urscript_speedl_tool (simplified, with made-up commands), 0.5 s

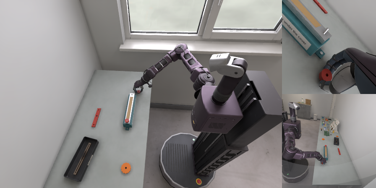R -55 928 764, 0 100 0, -100 0 -3, 21, tips 13 22 104, 20 56 105, 5 55 105, -8 34 54, -18 33 49. Base. Camera 942, -3 78 62, 100 4 0

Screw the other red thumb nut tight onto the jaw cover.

speedl(in_tool([0.007, 0.005, -0.078, 0.00, 0.00, -0.06]), a=5)
rq_move(237)
set_thumb([-0.002, -0.005, 0.002])
set_index([0.000, 0.000, 0.000])
set_middle([0.000, 0.000, 0.000])
set_ring([0.000, 0.000, -0.003])
set_little([0.001, 0.000, -0.003])
set_base([0.000, 0.000, 0.000])
